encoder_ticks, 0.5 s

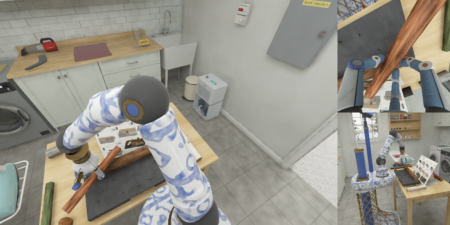R joints -9 27 35 112 -22 43 20, 402 274 151, 6 6 -100, 80 60 8, 32, tips 0 -31 146, 15 14 143, -14 14 143. Torso joints 568. Base. Head -28 44. Camera 13 113 776, 64 -34 -69, -47 -88 0
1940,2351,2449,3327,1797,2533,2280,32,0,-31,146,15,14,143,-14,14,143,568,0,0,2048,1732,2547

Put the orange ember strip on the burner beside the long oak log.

1993,2271,2324,3526,1817,2384,2472,17,0,-14,140,9,5,139,-9,5,139,568,0,0,2048,1732,2547
